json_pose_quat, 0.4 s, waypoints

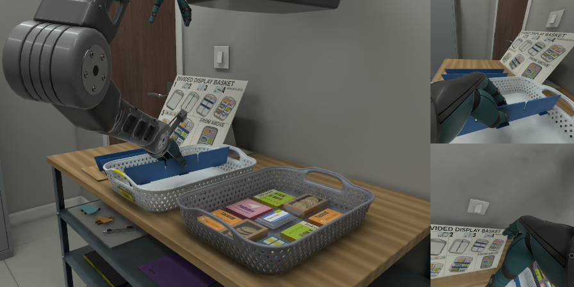R 542 -148 463, 9 2 -100, -54 -84 -7, 96, tips 15 -12 123, 21 106 124, 4 106 125, -13 107 122. L 250 28 73, 0 -69 -72, -99 11 -10, 0, tips 15 -38 123, 21 -52 125, 4 -52 124, -12 -48 122. Base. Camera -530 591 367, 73 -64 -25, -66 -75 0
{"right": {"position": [0.542, -0.148, 0.463], "rotation": [0.022, -0.957, 0.285, -0.041], "gripper": 0.096, "thumb": [0.015, -0.012, 0.123], "index": [0.021, 0.106, 0.124], "middle": [0.004, 0.106, 0.125], "ring": [-0.013, 0.107, 0.122]}, "left": {"position": [0.250, 0.028, 0.073], "rotation": [0.245, 0.604, -0.703, 0.283], "gripper": 0.000, "thumb": [0.015, -0.038, 0.123], "index": [0.021, -0.052, 0.125], "middle": [0.004, -0.052, 0.124], "ring": [-0.012, -0.048, 0.122]}, "base": [0.000, 0.000, 0.000]}

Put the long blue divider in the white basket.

{"right": {"position": [0.543, -0.148, 0.462]}, "left": {"position": [0.250, 0.028, 0.069], "rotation": [0.239, 0.609, -0.702, 0.283], "thumb": [0.016, -0.047, 0.121], "index": [0.021, -0.046, 0.123], "middle": [0.004, -0.052, 0.123], "ring": [-0.012, -0.046, 0.121]}, "base": [0.001, 0.000, 0.000]}
